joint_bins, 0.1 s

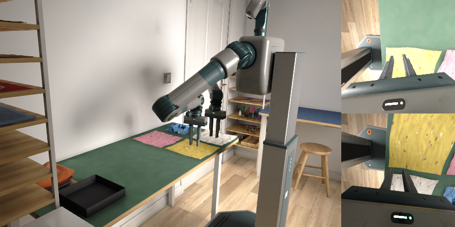R joints 73 7 -123 127 -126 75 40, 292 -4 861, 0 -1 -100, 100 1 0, 31. L joints 37 50 -84 139 41 -92 8, 304 211 861, 1 0 -100, 98 20 0, 31. Torso joints 857. Base. Camera -464 1469 1396, 58 -78 -24, -80 -61 2

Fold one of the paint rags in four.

124 125 127 126 125 129 130 62 125 128 124 128 122 129 123 62 128 128 128 128
